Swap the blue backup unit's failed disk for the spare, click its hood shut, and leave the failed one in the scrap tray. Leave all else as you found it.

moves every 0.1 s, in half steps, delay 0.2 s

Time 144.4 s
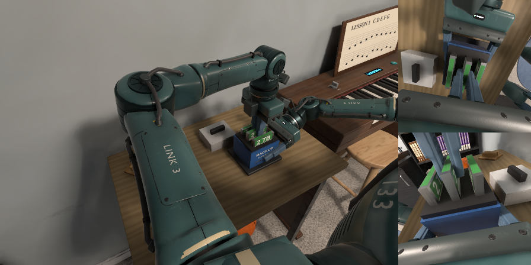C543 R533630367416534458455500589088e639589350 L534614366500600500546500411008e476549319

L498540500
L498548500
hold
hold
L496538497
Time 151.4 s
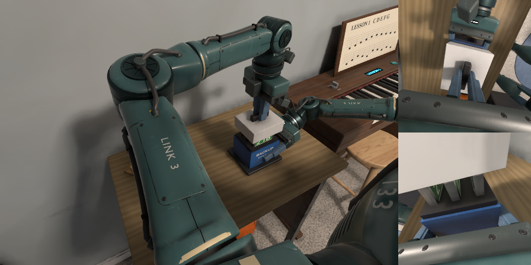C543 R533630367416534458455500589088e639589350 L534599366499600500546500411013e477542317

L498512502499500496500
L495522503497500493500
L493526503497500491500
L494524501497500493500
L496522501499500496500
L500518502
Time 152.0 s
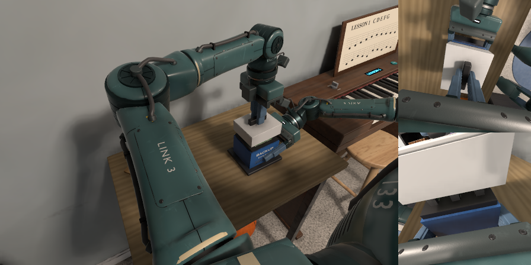C543 R533630367416534458455500589088e639589350 L533604367504600498546496411013e474546317

L500512500
L502508498
L505504497
L509502497
L509502497501500504500
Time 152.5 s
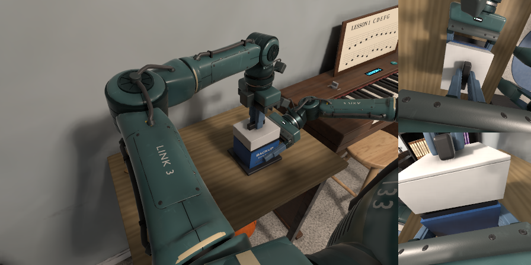C543 R533630367416534458455500589088e639589350 L533607367505600498546496411013e474547318

L506504499503500507500
L504508499503500507500
L502510500501500504500
L500510500500500502500
L500508500
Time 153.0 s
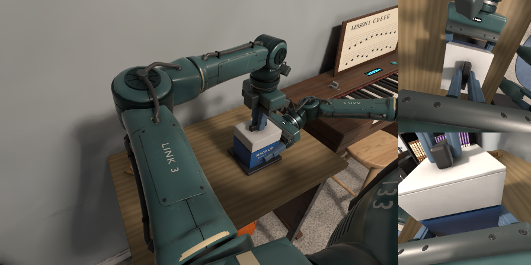C543 R533630367416534458455500589088e639589350 L534608367499600500546500411013e476547319

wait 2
L498518500e500500500
L498528500
L498536500
L498544500
L500544500
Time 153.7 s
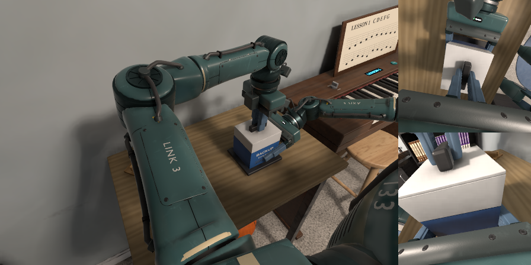C543 R533630367416534458455500589088e639589350 L534608367500600500546500411013e477546319

L500542500
L500534500
L500524500
L500514500
L500504500
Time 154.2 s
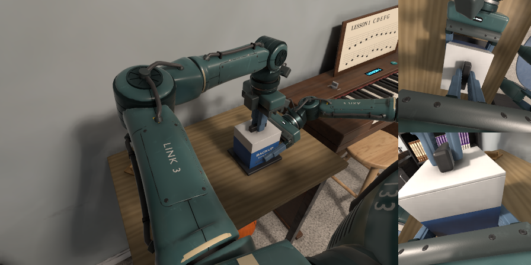C543 R533630367416534458455500589088e639589350 L534609367499600500546500411013e477546319

L500498500
L500496500
hold
L500494500
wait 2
R500500500500500500522 L500496500500500500510
L500496500500500500509
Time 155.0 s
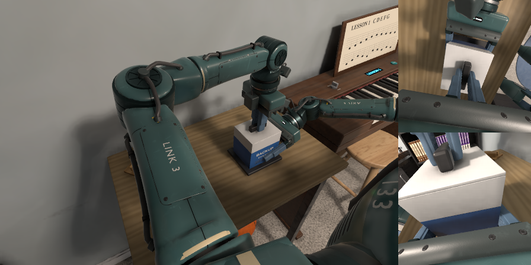C543 R533630367416534458455500589088e639589350 L534609367499600500546500411013e476546318

hold
hold
hold
R500500500
R511496506 L500490500500500500540
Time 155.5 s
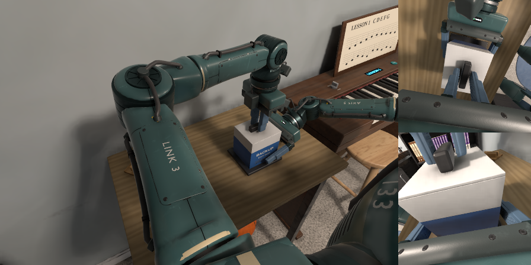C543 R533630367416534458455500589110e639589350 L534608367500600500546500411022e476546318

R530490515 L500474500500500500540
R549482524 L500452500500500500540
R562478531 L500434500500500500536
R563468533e533474495 L500424500
R558454530e531466499 L500424498
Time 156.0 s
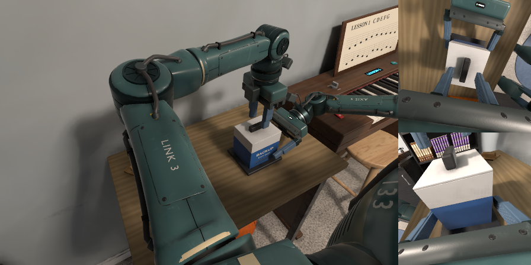C543 R541627370416534458455500589110e642588350 L534601367500600500546500411048e477544318

R547448524 L500432500
R534452516 L500448500e511470494
R519468509 L500470500
R508486503 L500488500
hold
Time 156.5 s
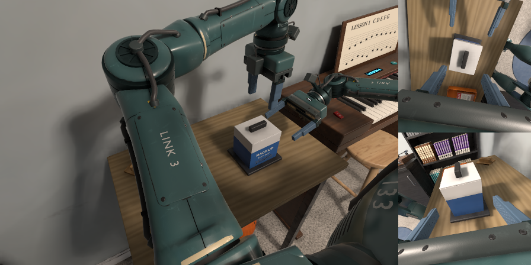C543 R553616377416534458455500589110e650581348 L534584367500600500546500411070e478536316

hold
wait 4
R498500500
hold
hold
hold
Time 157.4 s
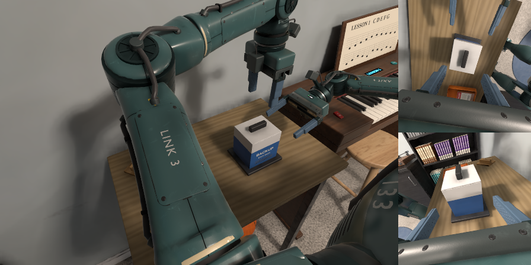C543 R553615377416534458455500589110e651580348 L534583367500600500546500411070e479534316

hold
hold
hold
hold
hold
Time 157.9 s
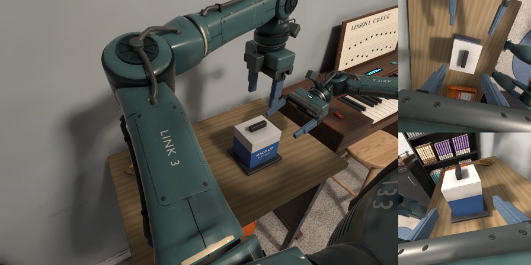C543 R553615377416534458455500589110e651580348 L534583367500600500546500411070e479534316

hold
hold
hold
hold
hold
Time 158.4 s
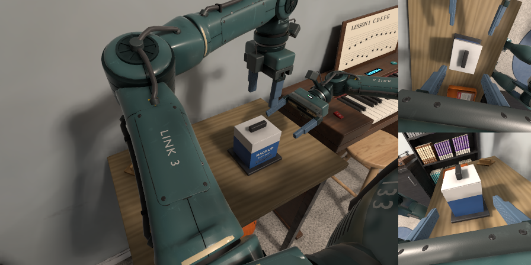C543 R553615377416534458455500589110e651580348 L534583367500600500546500411070e479534316

done
